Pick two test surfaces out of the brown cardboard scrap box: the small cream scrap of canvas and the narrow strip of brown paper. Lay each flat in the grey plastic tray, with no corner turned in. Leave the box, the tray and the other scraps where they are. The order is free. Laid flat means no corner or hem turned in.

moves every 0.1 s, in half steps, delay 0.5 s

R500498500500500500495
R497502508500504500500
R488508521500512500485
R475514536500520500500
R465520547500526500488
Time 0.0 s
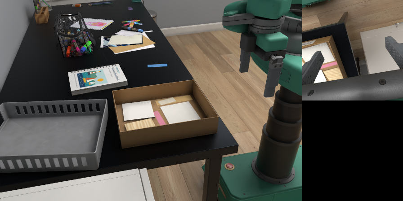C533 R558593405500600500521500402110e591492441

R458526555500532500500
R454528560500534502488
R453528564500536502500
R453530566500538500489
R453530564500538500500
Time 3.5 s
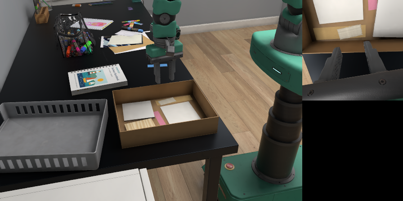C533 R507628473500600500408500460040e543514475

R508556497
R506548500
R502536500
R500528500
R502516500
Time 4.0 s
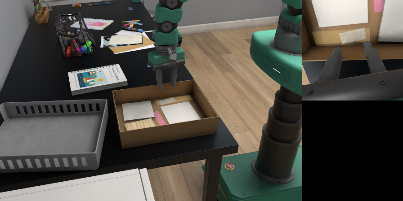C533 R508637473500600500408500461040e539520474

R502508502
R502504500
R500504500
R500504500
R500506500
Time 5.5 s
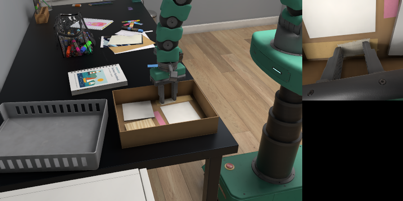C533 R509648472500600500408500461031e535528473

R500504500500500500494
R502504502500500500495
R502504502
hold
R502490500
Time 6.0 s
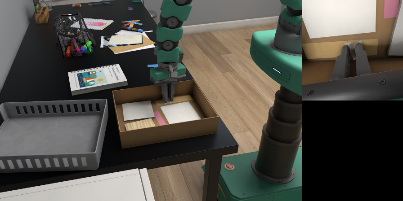C533 R509648472500600500408500461009e535528473

R502474500
R500454500
R502444502
R502436502
R500430500
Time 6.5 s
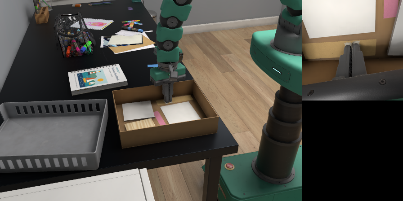C533 R509647472500600500408500461002e535528473

R498436500
R500452500
R498474500
hold
hold
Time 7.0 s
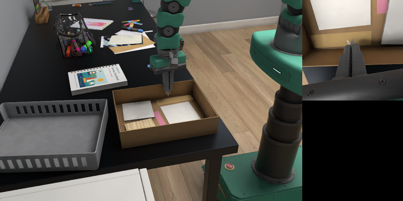C533 R509633473499600500408499461002e542517474

hold
R489492493498494504500
R477488486499488510500
R462484479501482518500
R452484474502478522500
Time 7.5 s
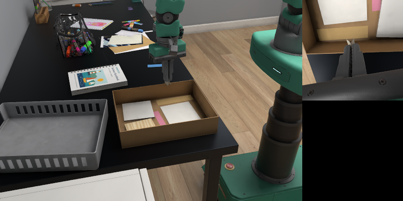C533 R509627473500600500408500461002e544513474

R441482468504474524500
R437484465504470524500
R435486461506468524500
R431488463506468522500
R427490461508468521500
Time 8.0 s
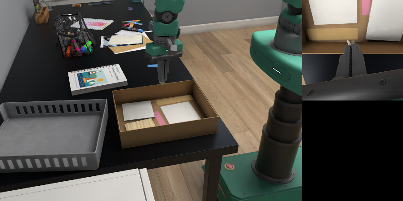C533 R502625468489599500414491450002e545512472

R425490460509468519500
R425492458511468517500
R423494460511466517500
R421496458513466515500
R421502458513466511500
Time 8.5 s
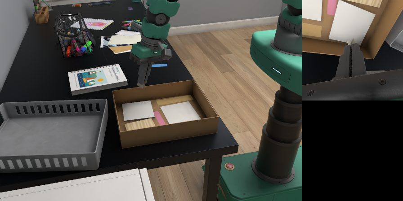C533 R484621459471596499434479427002e543515466

R418508456513466511500
R416518456515466509500
R422532456517464507500
R427542461514464505500
R435552467514466505500
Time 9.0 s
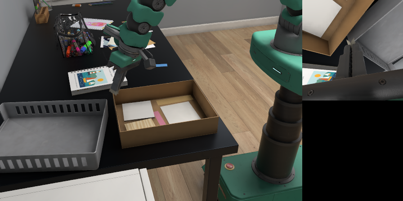C533 R463620447460591500462483409002e535523460

R442556472512470503500
R454558477508480503500
R463554483
R473542486500498502500
R481532493
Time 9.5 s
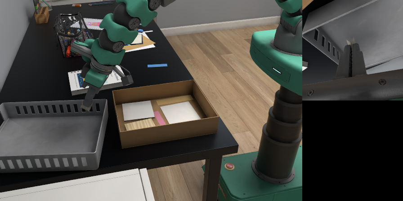C533 R443629436455590500493496400002e520543460

R494518496
R500508498500500502521
R500498500
hold
hold
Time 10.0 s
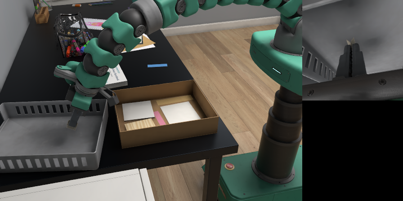C533 R434641431455589499502500400002e511561461

hold
R490498501
R480500502
R478504500
R484506501
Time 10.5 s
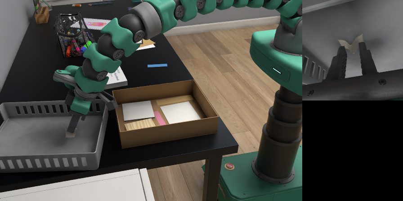C533 R433643430454589499502500400023e511562460

R490508503
R496502500
R502504498
R502504500
R500504500
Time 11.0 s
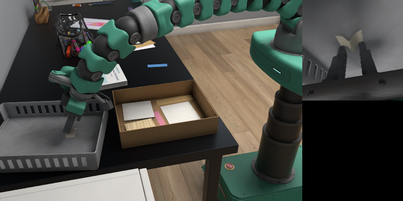C533 R429644431455589499502500400023e509568461

R502502500
R502504500
R502504502
R502506502
R502508502
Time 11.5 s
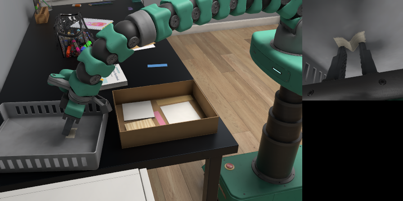C533 R429646430454589499502500400023e508570461

hold
hold
R502508502500500498512
R502510502500500498524
hold
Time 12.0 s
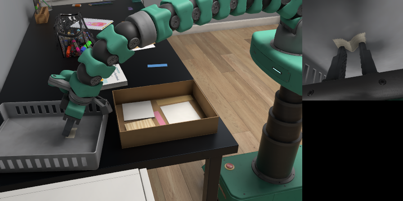C533 R429646430454589499502500400023e508570461

R500508502
hold
R500510502
hold
R500508502
hold
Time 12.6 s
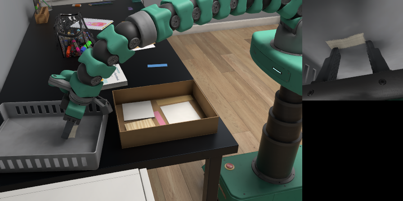C533 R429646430454589499502500400046e508570461

hold
R500494502
R502478502
R512462505
R527452508498500500503
R541444515494510500500e531422512
R550444518490522499507
R562440523486528497500e551416508
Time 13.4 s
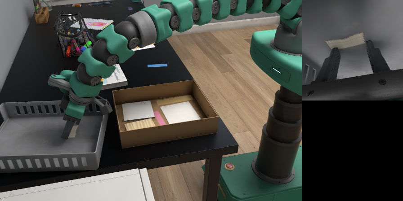C533 R429646431455589499502500400047e508569461

R572438525484532497505e565424513
R575448530484534497500e569442513
R576468526488532495500e568452495
R576478528489530493505e567452479
R584482530489532493500
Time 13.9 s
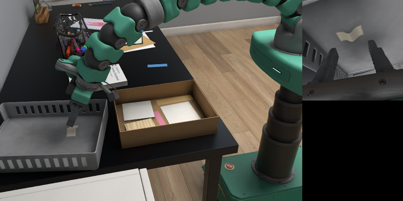C533 R438633434454589499492495400054e518549463

R591486533489536493505
R595496535491540493500
R595502535495540490505
R597506533497538488500
R595504533499540488500
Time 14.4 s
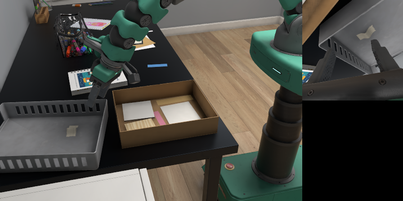C533 R457624443456590501464483408064e537534460

R593504535503540488500
R591506533505540488500
R589504531507538489500
R584504530509538489503
R583506532513536487500
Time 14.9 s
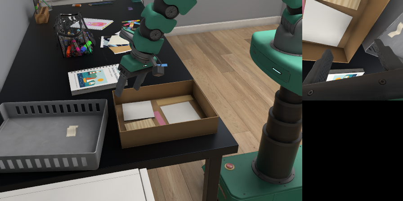C533 R481624453463592509434480428074e554526450

R574506526513534487500
R564504521513528489500
R549502516511524491500
R539502511509518491500
R527500508508512493500
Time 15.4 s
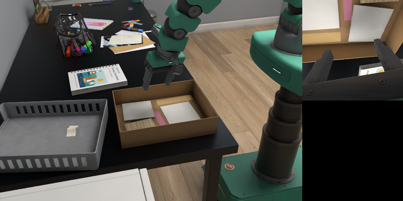C533 R503625462476594524411489455077e567527443

R516500505
Re468462506
hold
hold
hold
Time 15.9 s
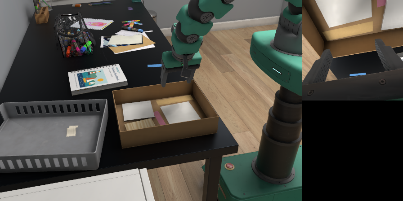C533 R516627467489592537403498475077e572531440

hold
R498514506
R497532516
R496548524500502500500
R494554529
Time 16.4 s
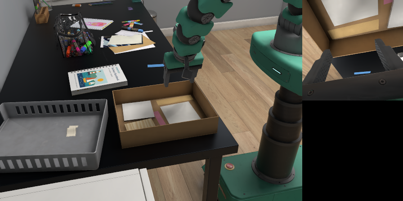C533 R517627468491592538403500476077e568526441

R492554529
R496548526
R497536518
R497524512
R500514506
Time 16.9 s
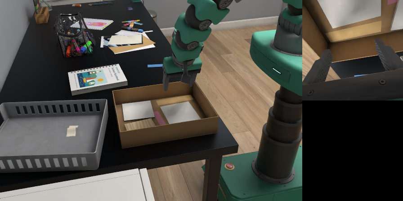C533 R517635471491592538403500477077e563532442

R500508502
R500504498
R500504498
R502504500
R500506500
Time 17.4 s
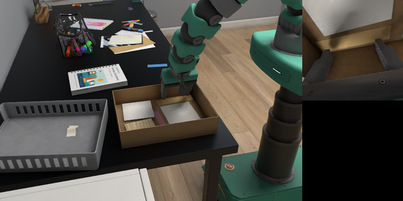C533 R515645477491592538403500477077e558539443

R500504500500500500497
R500504500500500500509
hold
hold
hold
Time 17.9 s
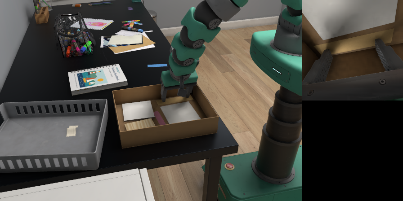C533 R515647476491592538403500477077e558540443

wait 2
R502504500500500500490
R502504500500500500490
R500506502500500500490
R500504502500500498490
R500504502498500500490
R500504502498500500490
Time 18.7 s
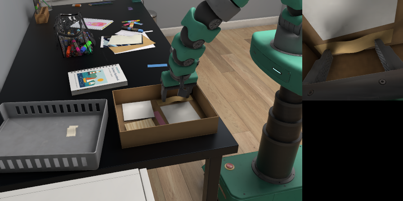C533 R515647476491592538403500477076e558540443

R502506502500500500490
R500504500500500500490
R500504500500500500490
R500504500500500500490
R500506500500500500490
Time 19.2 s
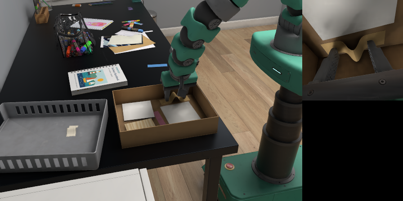C533 R515647476491592538403500477046e558540443

R500504500500500500490
R500502500500500500490
R500490500500500500492
R500476502500500500494
R500470502
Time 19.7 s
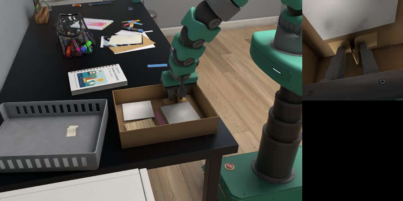C533 R515647476491592538403500477023e558540443

R500470500500500500495
R500470498
R502464500
R502454500
R500446500
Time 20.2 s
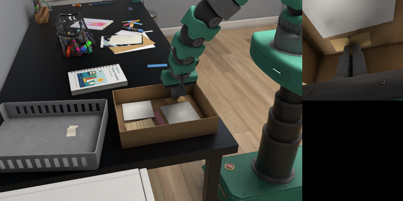C533 R515644477491592538403500477004e559537443

R498442500
R500442502
R502450502
R500466502
R500482500
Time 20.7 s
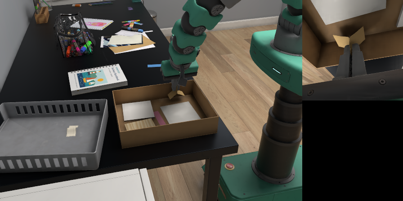C533 R515635476491592538403500477002e562530444

hold
hold
R500498502
hold
R494496496496496504500
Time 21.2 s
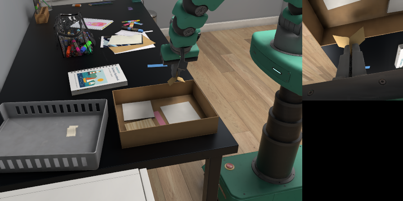C533 R515623476491592538403500476002e566523446

R485496491491490509500
R475494484487482515500
R468492476486478521500
R464490473486474523500
R460490471486472525500
R453490467486470527500
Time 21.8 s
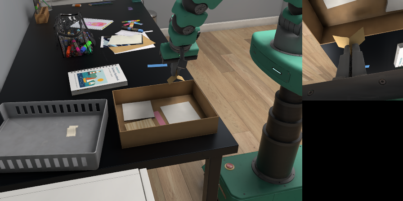C533 R514623476489593536403498475002e566521447

R453492467488470527500
R449492466490468527500
R445490462492466527500
R443490460496466526500
R441492458500466524500
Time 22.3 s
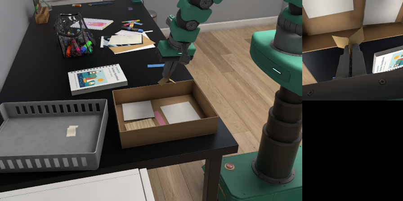C533 R505621469466592519413477456002e566515452

R434492455504466522500
R430492453505464520500
R428492449511464517500
R424492448515464513500
R424492448519466507500
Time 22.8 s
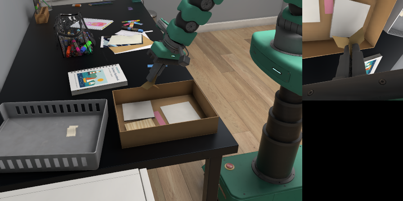C533 R491620460445583500436458436002e558515460

R426492449522466502500
R430492451524468496500
R432492455523470492500
R437500457525472486500
R441504460525474484500
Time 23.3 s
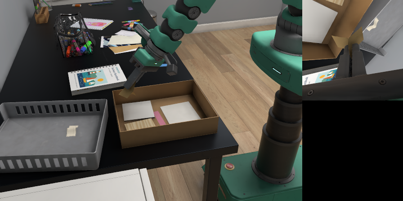C533 R473619447436576489465459416002e547521458

R449518464525474482500
R456528471523476480500e425550494
R464544479519482481500
R471558486517488485500
R479562490
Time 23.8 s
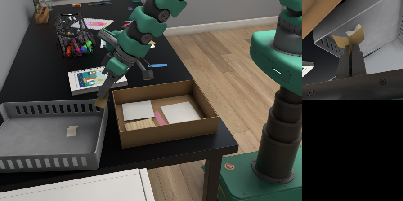C533 R455619435446584492486481403002e533528456

R491562491
R498552498500500500500
R498538500
R500518500
R502510500500500500536
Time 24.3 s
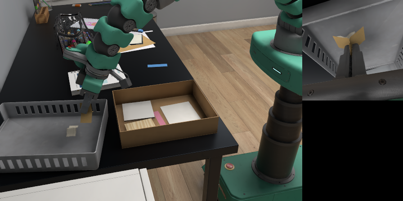C533 R445629428461592499501500400002e518544453

hold
hold
hold
hold
hold
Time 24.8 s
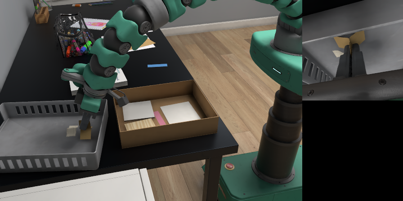C533 R444640427461592500502500400002e516552453

hold
R498498500
R496500500
R494508500
R496514500
R498516500
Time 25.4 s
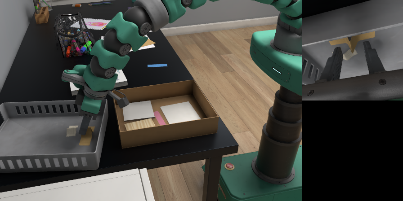C533 R444641427461592500502500400038e516552453

R500512500
R500508500
R500504502
R500500502
R502500500
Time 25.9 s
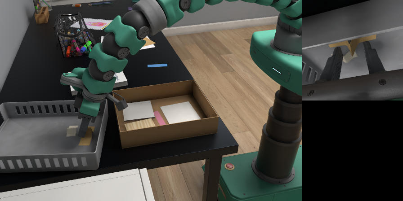C533 R442644427461592500502500400038e514555453

R502502500
R502502500
R502504502
hold
R500506500
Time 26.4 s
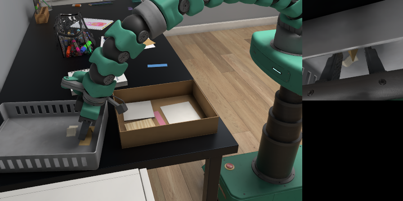C533 R442646427461592500502500400038e514557453

hold
hold
R502506502498500500519
R502508502498500500538
R502506502500500500500
R502506502500500498540
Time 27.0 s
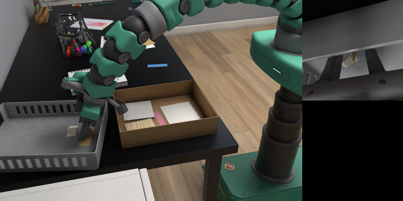C533 R442646427461592500502500400038e514557453

R500506502500500498522
R500508502
R502506502
hold
hold
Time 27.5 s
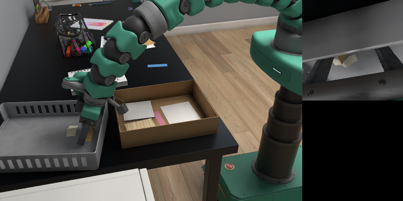C533 R442646427460592499502500400082e514557453

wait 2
R502502502
R502492502
R502478500
R508462499
R514454499498500502500
R520452500499500512500
R526450498500500522500
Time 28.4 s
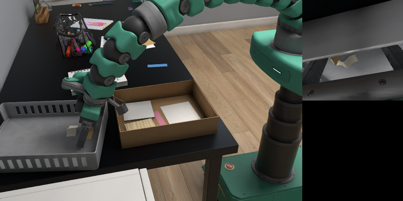C533 R442646427461592500502501400095e514557453

R536440495500500532500
R544434495501500534500
R552430498500498528500
R556430500500498522500
R554440498499500514500
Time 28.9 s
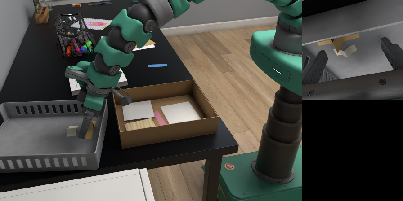C533 R446635427453588499502500400095e521545452

R548454498
R536466497500500502500
R528476498
R516484497
hold
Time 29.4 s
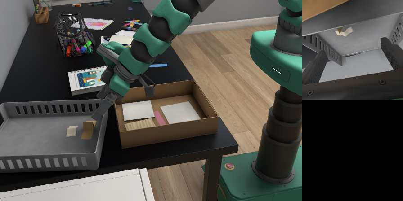C533 R459619428433575499502500400095e546531444

hold
hold
R484512507500500498500
R467528515500502496472
R450544522499502486500
